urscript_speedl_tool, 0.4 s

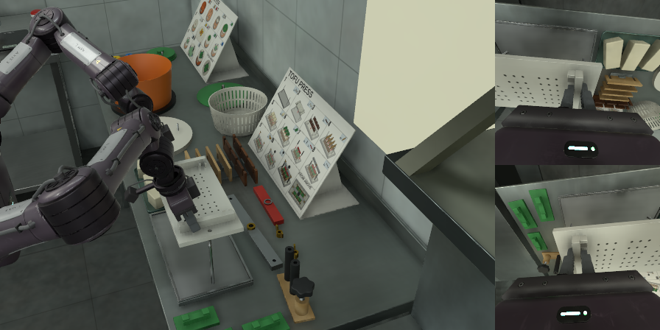R -138 806 907, 27 96 10, -34 0 94, 13. L -220 807 1131, 27 96 10, -34 0 94, 13. Base. Camera 1008, -1 58 81, 100 2 0

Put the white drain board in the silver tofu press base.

speedl(in_tool([0.009, 0.000, 0.012, 0.00, 0.00, 0.01]), a=5) # right
rq_move(255) # right
speedl(in_tool([0.010, 0.000, 0.011, 0.00, 0.00, 0.00]), a=5) # left
rq_move(255) # left
set_base([0.000, 0.000, 0.000])
